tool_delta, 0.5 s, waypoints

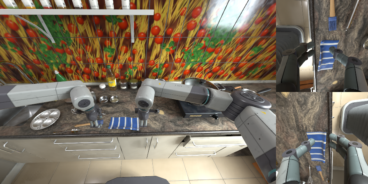R 30 514 314, 0 99 14, 0 14 -99, 35, tips 0 -27 146, 12 25 146, -12 25 147. L -239 514 310, 0 99 14, 0 -14 99, 35, tips 0 27 146, 12 -25 147, -12 -26 146. Camera 658, 0 66 75, 100 0 0

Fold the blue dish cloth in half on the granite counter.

done
